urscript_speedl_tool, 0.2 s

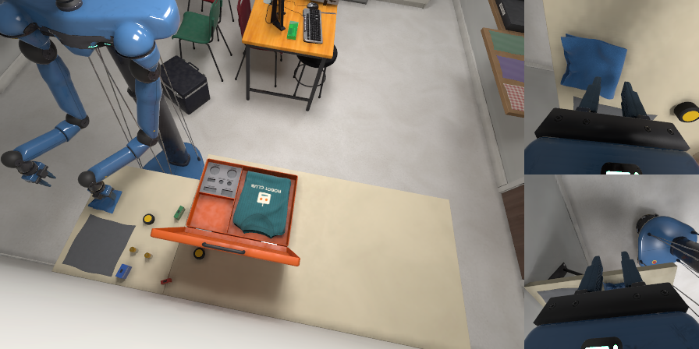R -1016 1238 529, 0 100 0, 17 0 98, 35. L -735 1298 474, -7 100 1, 98 7 -18, 38. Base. Camera 1377, 5 90 43, 100 -5 0

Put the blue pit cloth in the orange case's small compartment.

speedl(in_tool([0.000, 0.000, 0.000, 0.00, 0.00, 0.00]), a=5) # right
rq_move(159) # right
speedl(in_tool([0.000, 0.001, 0.011, 0.00, 0.00, 0.00]), a=5) # left
rq_move(151) # left
set_base([0.000, 0.000, 0.00])
